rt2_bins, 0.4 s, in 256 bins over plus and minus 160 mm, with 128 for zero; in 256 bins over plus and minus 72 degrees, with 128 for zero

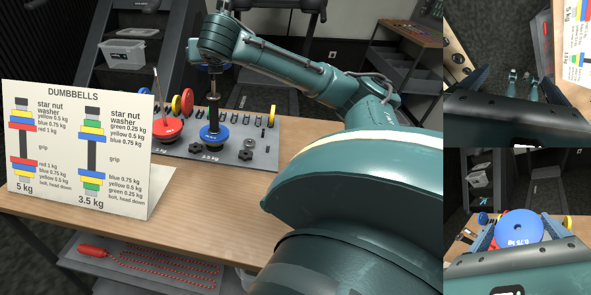R 490 -492 301, 66 -62 -42, -69 -72 -1, 97. L 548 179 317, 0 0 -100, 0 -100 0, 110. Base. Head -49 39. Camera 86 -65 478, 51 -59 -63, -75 -66 0

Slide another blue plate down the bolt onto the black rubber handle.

0 128 129 121 127 127 129 53 128 128 128 128 128 128 0 128 128 128 128 128
